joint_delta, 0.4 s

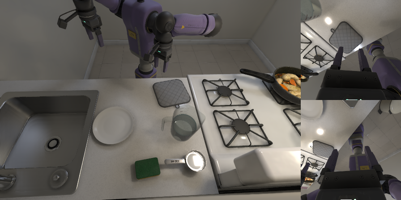R joints 133 0 -104 62 -49 98 -120, 354 44 294, 0 0 -100, 0 -100 0, 68. L joints 32 110 -6 122 114 -99 29, 235 316 232, 5 4 -100, 2 -100 -4, 38. Torso joints 408. Camera 606 588 623, -44 -38 -81, -68 74 2

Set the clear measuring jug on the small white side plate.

R500501500501500500500500 L543487331521278650519500
